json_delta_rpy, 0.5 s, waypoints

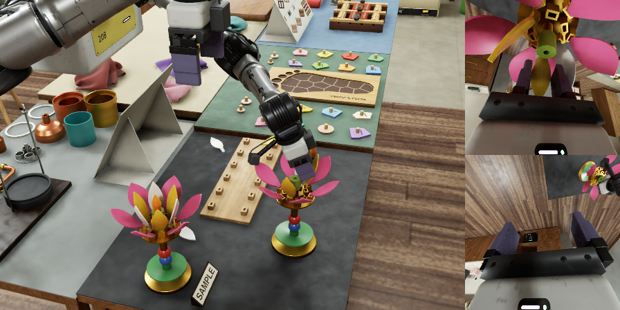R 469 -389 650, 0 0 -100, 0 100 0, 94. L 579 -57 241, 33 14 -93, -36 93 1, 36. Base. Camera 761 -1086 975, -28 78 -55, 95 31 -5

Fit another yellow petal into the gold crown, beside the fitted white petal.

{"right": {"position": {"x": 0.0, "y": 0.3, "z": 0.0}, "rotation": {"roll": 0.0, "pitch": 0.1, "yaw": 0.0}}, "left": {"position": {"x": -1.1, "y": -0.5, "z": -11.2}, "grip": 0.31}}
